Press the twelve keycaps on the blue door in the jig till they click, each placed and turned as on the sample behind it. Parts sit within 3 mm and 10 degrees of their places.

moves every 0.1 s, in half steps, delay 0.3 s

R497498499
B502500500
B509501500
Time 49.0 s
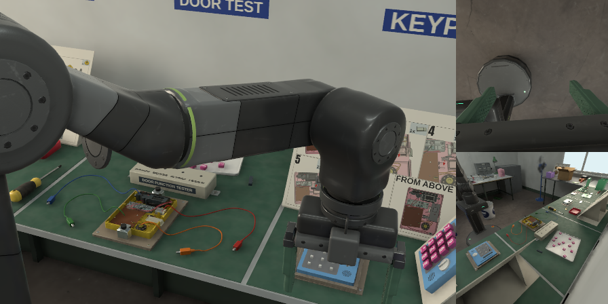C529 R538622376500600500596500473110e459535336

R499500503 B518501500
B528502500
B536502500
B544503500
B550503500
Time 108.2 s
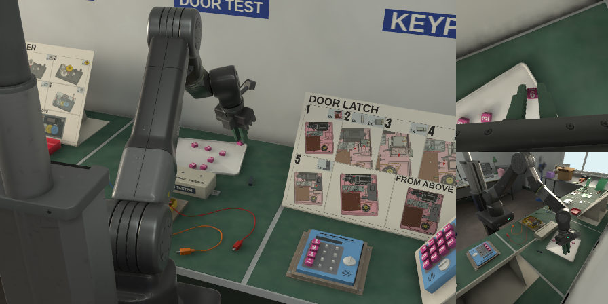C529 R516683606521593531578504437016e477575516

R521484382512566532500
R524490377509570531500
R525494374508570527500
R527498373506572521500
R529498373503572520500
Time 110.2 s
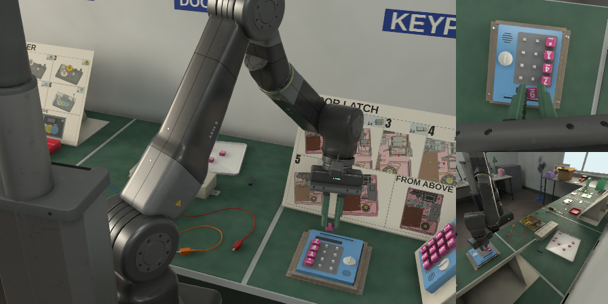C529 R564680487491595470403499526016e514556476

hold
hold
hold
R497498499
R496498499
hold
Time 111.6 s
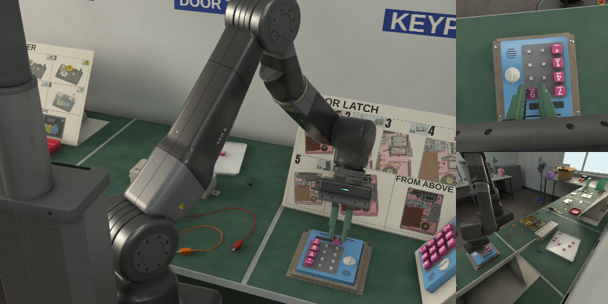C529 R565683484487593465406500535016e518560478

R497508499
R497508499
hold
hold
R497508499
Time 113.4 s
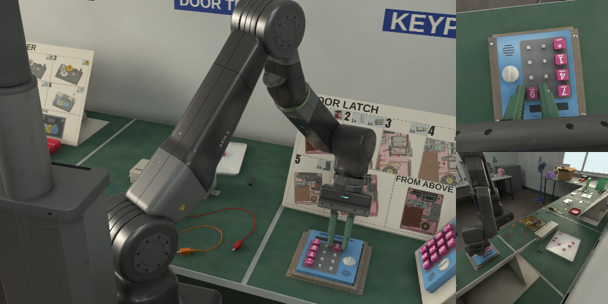C529 R565689484486592464407500536022e520563480

R492474503502498499500
R473464527507486502500
R452462556511472502506
R435474581519464500500
R428490594526462497500
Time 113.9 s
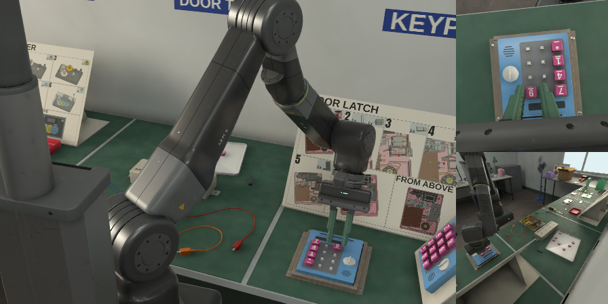C529 R564685485487593465406499534022e519561479

R426498601533460492500
R429500604536458489500
R430500608538458486500
R434500611539460484500
R434496613537460485500
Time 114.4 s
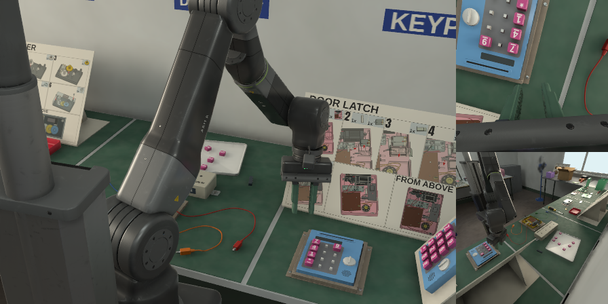C529 R546681510500599485400500499028e502553481

R437492614535458485500
R439488613529458485500
R437486610521460488500
R432488607514460491500
R426490603506460494500
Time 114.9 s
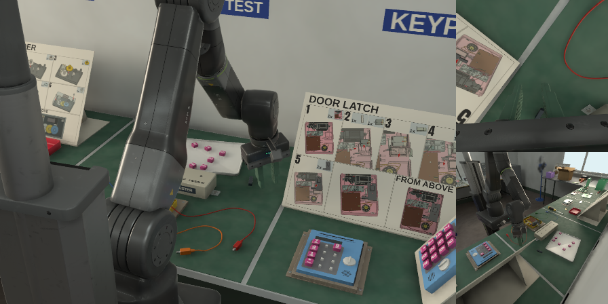C529 R527680543514597522411522460028e484550486

R419496595497460497500
R412502587489460498500
R406512574481460500500
R406520564474462503500
R421532545470466506500
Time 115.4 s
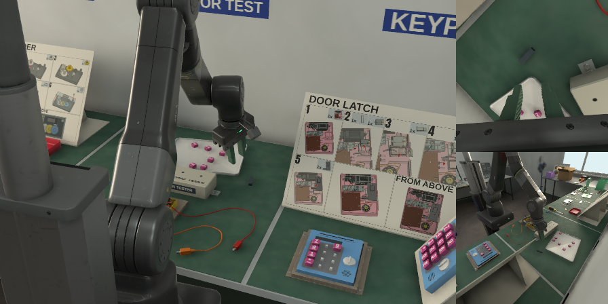C529 R509678568510595529430527434028e477553494

R440540528470472506500
R466536512478482504500
R486526503484488504500
R497512497
hold
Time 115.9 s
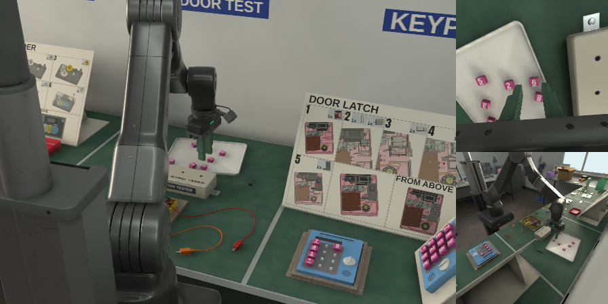C529 R488686582501600505455505411028e468566510

hold
hold
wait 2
R504500499
hold
hold
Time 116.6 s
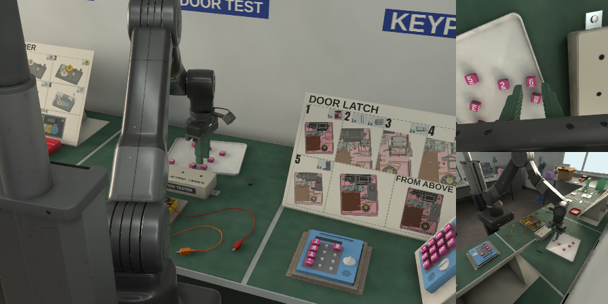C529 R487689582500600500458500409028e467570513

hold
R501512497499498498500
R503524497
R503522497
R501512497
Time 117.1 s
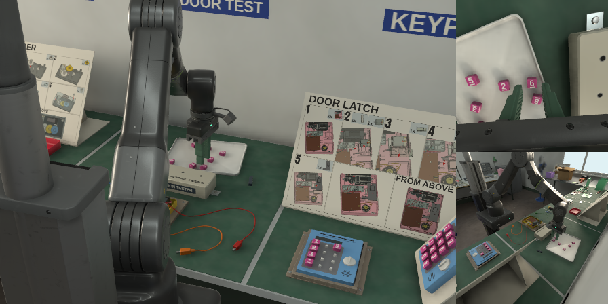C529 R487689582500600500458500409028e468570513

hold
R499502498
R500500500500500500472
hold
R501498497
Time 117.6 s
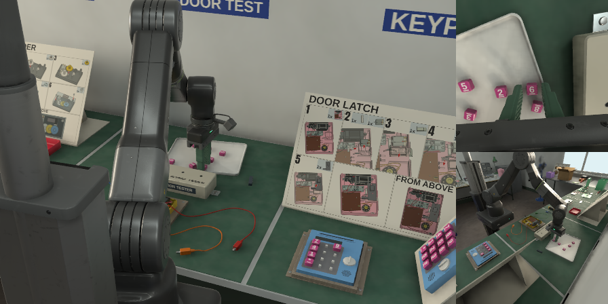C529 R488694582500600500458500409028e468573515

hold
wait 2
R499496498
R499490498
R499480498
R499468498
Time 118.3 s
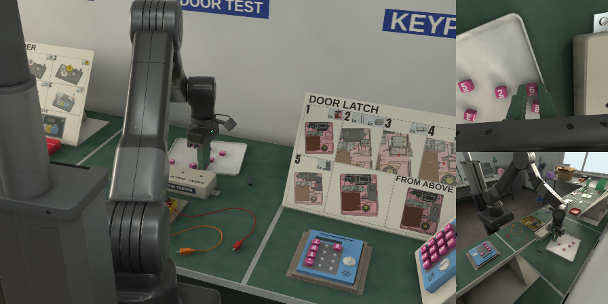C529 R488694582500600500458500409016e468573515

R501462497
R502474499
hold
hold
R499498498
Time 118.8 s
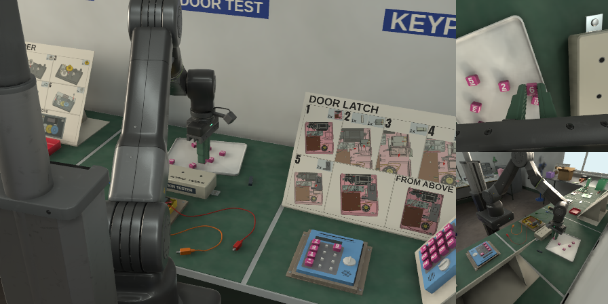C529 R488687582500600500458500409016e468569513

hold
hold
R503486497506494500500
R511470494514488497500
R532458478521480494500
R556456461526472491500
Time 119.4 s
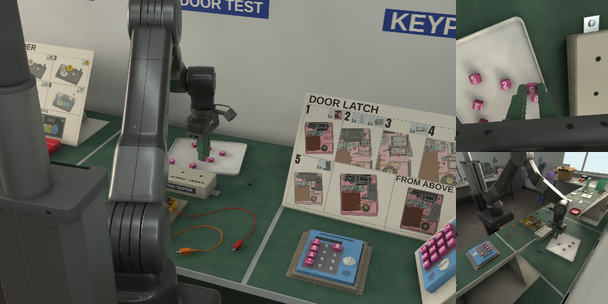C529 R488686582500600502460502408016e468568512

R577462443526466484500
R589472428523462481500
R589484417516460479500
R587494411506460476500
R581502405498460477500
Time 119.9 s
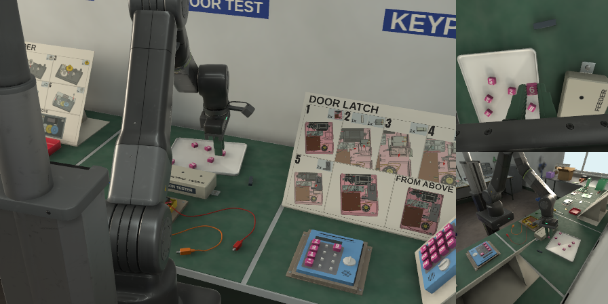C529 R502677572506597523484523404016e472556499

R574506399491462480500
R570510394489462481500
R566512393487462481500
R565508392486462484500
R565506390486462484500
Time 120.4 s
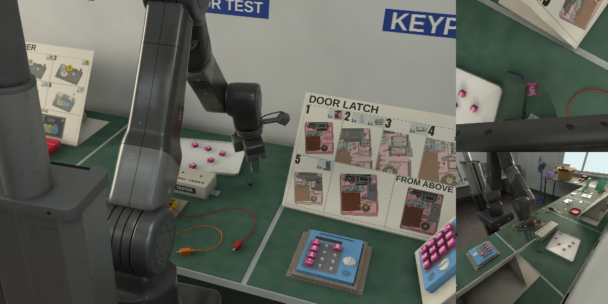C529 R526677544515595528530523407016e483547483

R565504390485462482500
R564500390481462483500
R565498392479460488500
R565496392477460495500
R565498392474462503500
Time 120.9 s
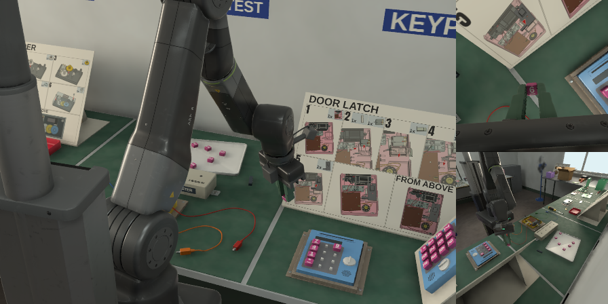C529 R542679517520595523561506421016e490545474

R562504395472462510500
R551514412476466517500
R539522431480472520500
R523524458485480516500
R508522482491488512500
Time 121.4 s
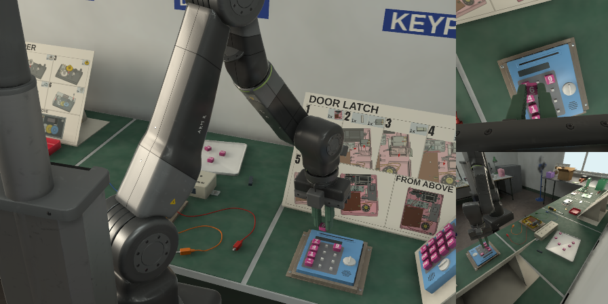C529 R559679488512599508586494449016e501545464

R498512494496494506500
R497504499
hold
hold
hold
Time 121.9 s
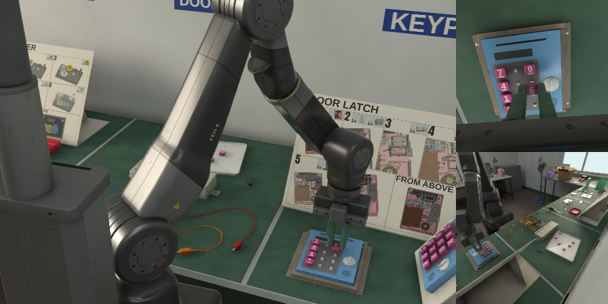C529 R564684480500600500592500461016e512550465

hold
hold
R496498499
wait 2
R498498501
hold
R500504500500498500500
R500516500500496500500
R500520500
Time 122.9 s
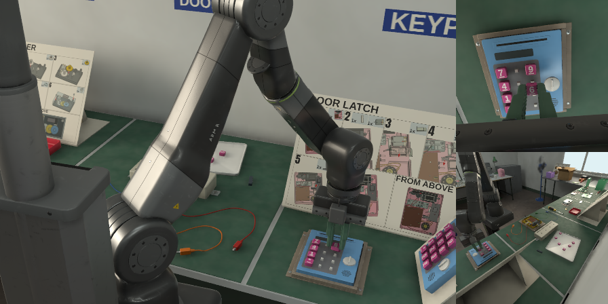C529 R564684480500600500592500461016e512550465

R497516499
R497510499
R497508499
R497506499
hold
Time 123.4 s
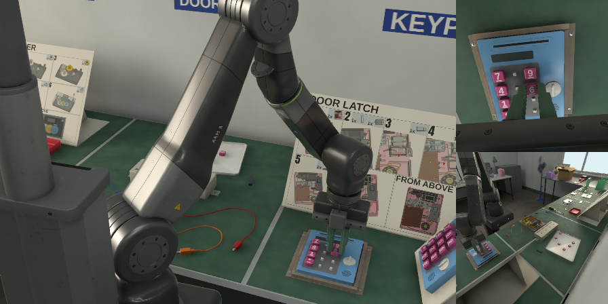C529 R564688480500600500593500463016e515552466

hold
R497506499
R497510499
R497512499
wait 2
R497504499
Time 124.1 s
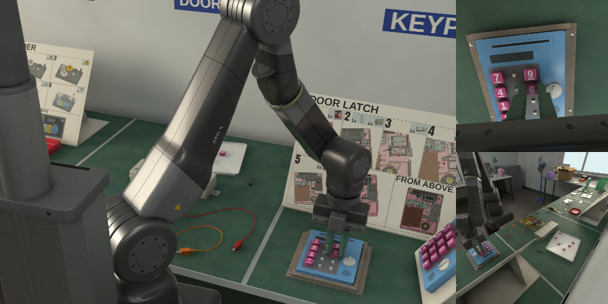C529 R564689480500600500593500463016e516553467

R497500499500500500510
R497500499500500500506
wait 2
R498496501
R498486501
R495474504502498499500
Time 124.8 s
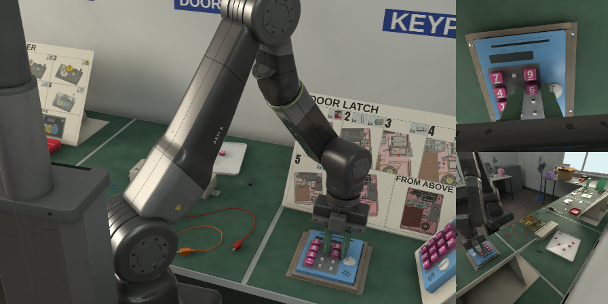C529 R564690480500600500593500463022e516553467

R479464529503490497500
R462460558505482490506
R447472583509478484500
R439486596514476480500
R437496601518474479500
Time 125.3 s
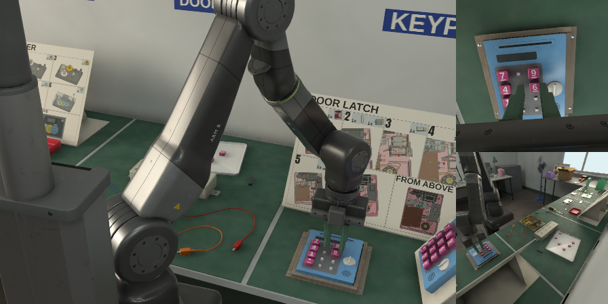C529 R562685483501600501594499466022e511550466

R435500602519474481500
R435502604516476486500
R435504604514476491500
R435506604509474495500
R437508603506474498500
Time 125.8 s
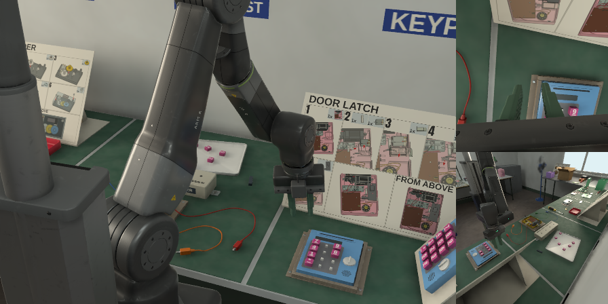C529 R546681509517597515598485487028e495546473

R437508603504474501500
R440508605502474499500
R442506606502476499500
R442504606504476499500
R445500607504474499500
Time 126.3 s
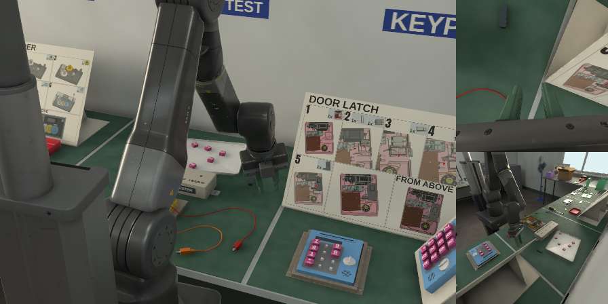C529 R528683540516595527597480512028e485551488

R447498606503474497500
R447494606503476497500
R446492604501476497500
R444490605501474502500
R442492606501474508500
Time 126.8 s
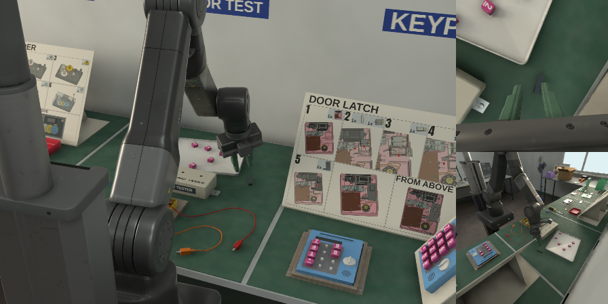C529 R514684567512594531592478532028e479557498

R442494604500472517500
R442500598500472523500
R447510583499474526500
R457518562496478525500
R475522537497484520500
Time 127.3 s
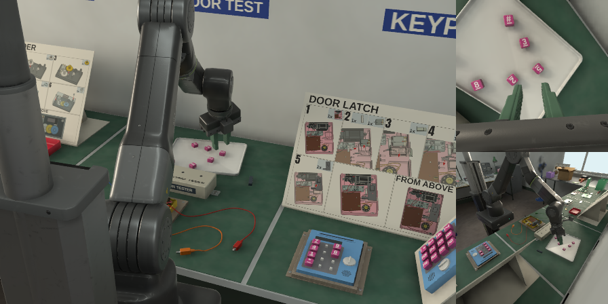C529 R498683597499595532583482553028e474568510

R490520514499490515500
R498510501
hold
hold
hold
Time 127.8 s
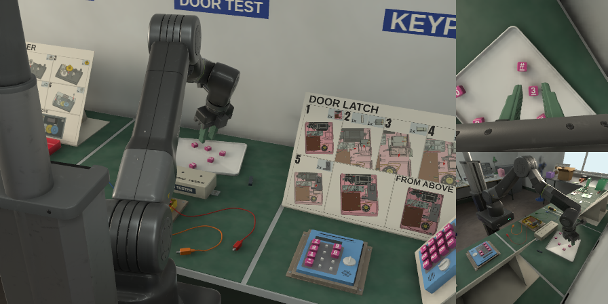C529 R488688612475593528573499568028e477582521

hold
hold
R501500497
R503500497
hold
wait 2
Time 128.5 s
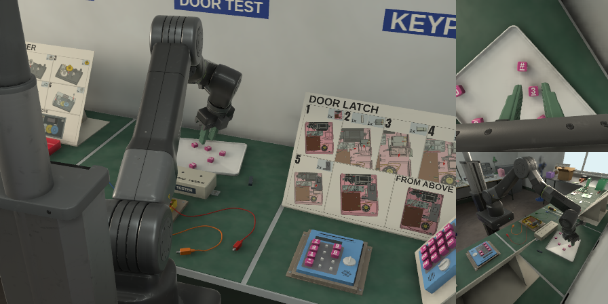C529 R489688611475593528573500568028e477582521

R498510501500502500500
R498524501
R498522501
R500512500
hold
hold
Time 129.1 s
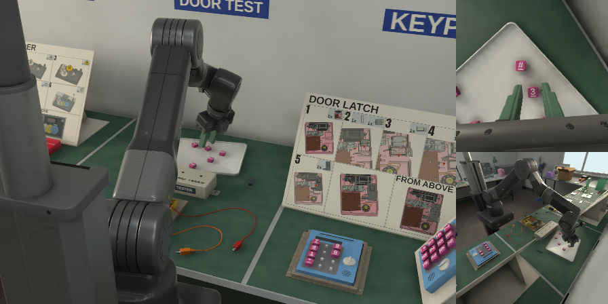C529 R489692612475593528574500567028e477584522

R499498498500500500472
hold
hold
hold
hold
hold
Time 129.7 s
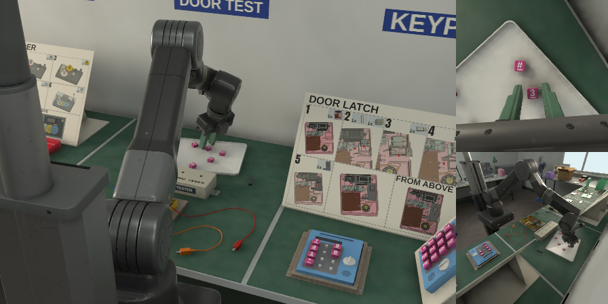C529 R489693612475593528574500567025e477585523

hold
R501490497
R501480497
R499468498
R499462498
R499472498
hold
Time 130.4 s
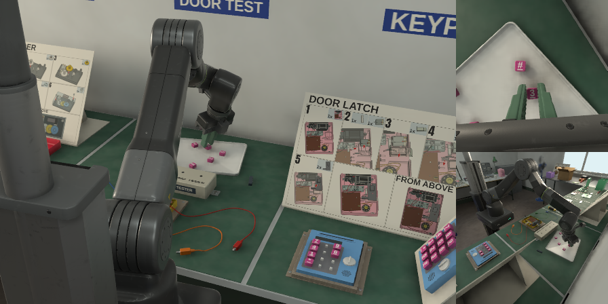C529 R489691612475593528574500567016e477584522

hold
R505486496501504496500
R510472488503508490500
R523460462503514484500
R539458437503520478500
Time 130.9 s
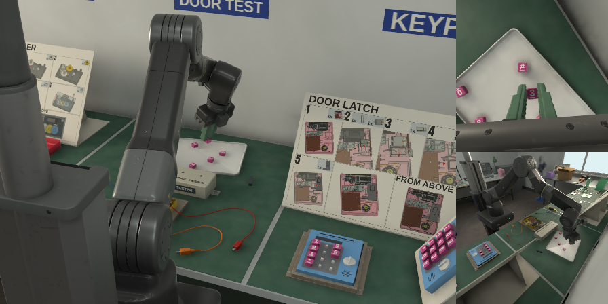C529 R489686612475593528574500567016e476580520

R554462413504526475500
R561470397504528475500
R563478392501528480500
R563482390500526487500
R562488388498526494500
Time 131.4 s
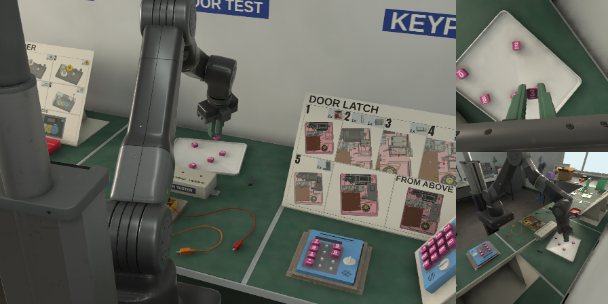C529 R497677599494594533582486555016e474566509

R561490387496526499500
R559492387497524503500
R557494388497524503500
R557496388496524501500
R557498388498524501500
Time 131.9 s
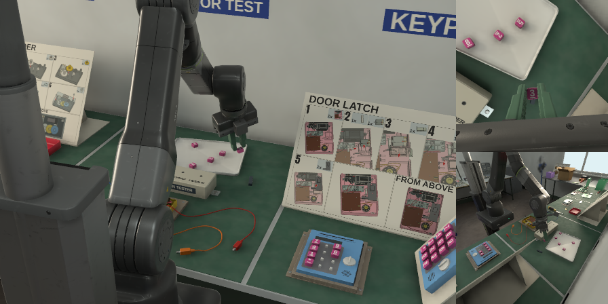C529 R515672566512594531592478531016e478550489

R559498387498524501500
R559500387496524501500
R557502388496526499500
R557502388497526499500
R559502387497524499500
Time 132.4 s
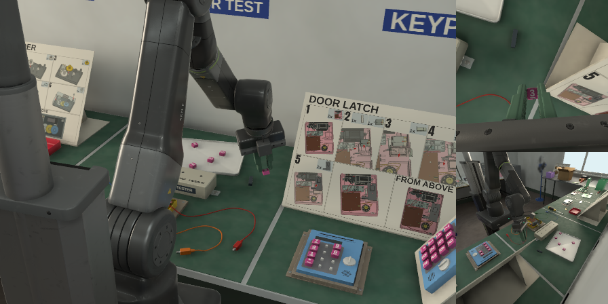C529 R532671536516595527598480510016e484543474

R559506387497524499500
R557508388500524500500
R556510391503524503500
R555516393509524507500
R553522398515522512500
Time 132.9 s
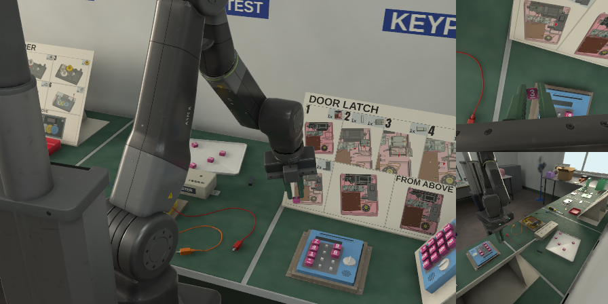C529 R546672508521595521598480490016e489541465

R544530416517516513500
R531534440518512515500
R518532466515508512500
R506524487512504509500
R499512498
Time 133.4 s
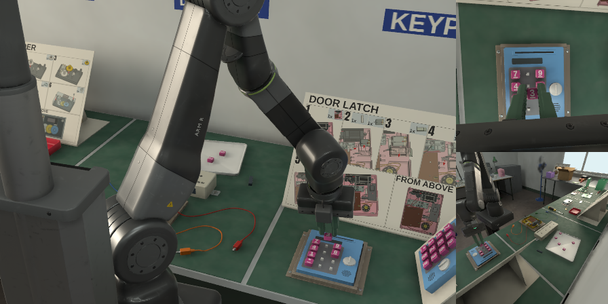C529 R560678481518594527595491469016e503542454

hold
hold
hold
hold
hold
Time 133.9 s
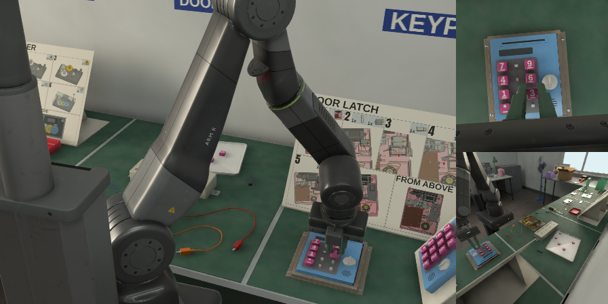C529 R563683476513593535594500465016e512546452

R496498501
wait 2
R498500501502500499500
hold
R497504499
R497516499500502500500
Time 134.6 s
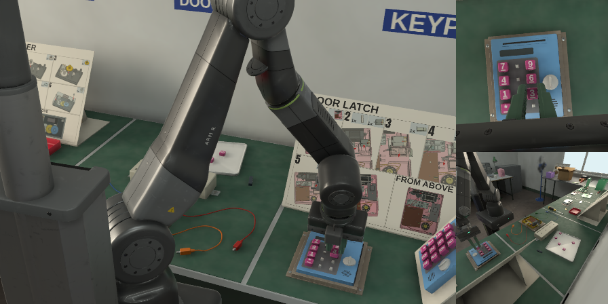C529 R562683476513593535594500465016e511546452

R497520499
R498516501
R498510501
R498508501
R498506501
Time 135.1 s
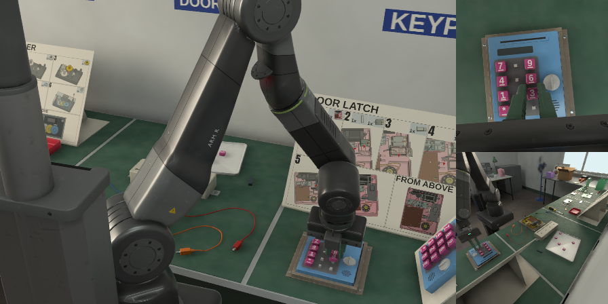C529 R562687476513593535593500464016e515548453

R498504501
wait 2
R498508501
R498510501
R498512501
hold
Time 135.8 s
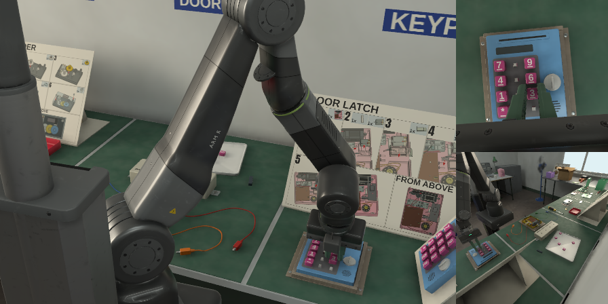C529 R562688476514593535593500464016e516548453

hold
R498506501
R498502501500500500510
R498500501500500500506
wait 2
R498498501
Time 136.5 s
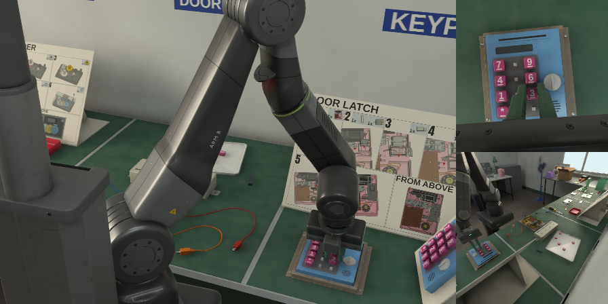C529 R562688476514592536593500464016e516548453

R498488501
R495474504497498499500
R480460528494494496500
R465450555490488491506
R452458579487484488500
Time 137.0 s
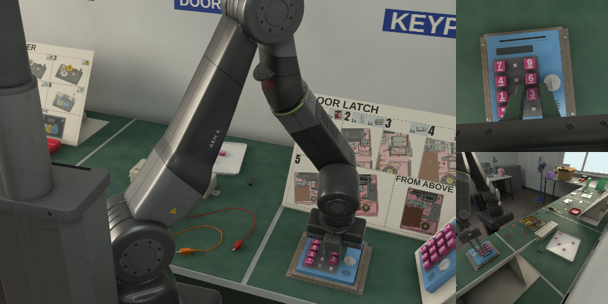C529 R562687477514593535593500464022e515548453

R445474594483484487500
R443484601483484487500
R441488602488482490500
R439490603493482492500
R437494603496480495500
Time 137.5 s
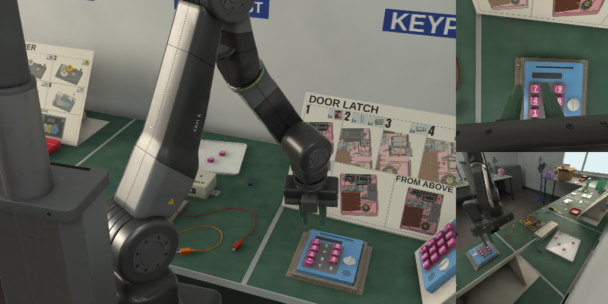C529 R550677499519595524597486479028e495542463

R438496605500480500500
R438496605503480501500
R438496605504480501500
R438496605503478501500
R438498605503478503500
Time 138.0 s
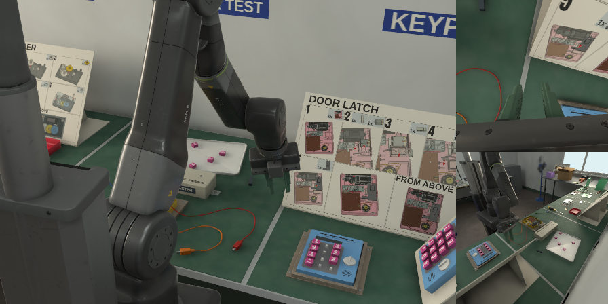C529 R535675525519595524598482496028e487543473

R438500605505480502500
R438500605504480501500
R438500605502480499500
R440502605504480499500
R439504603504478499500
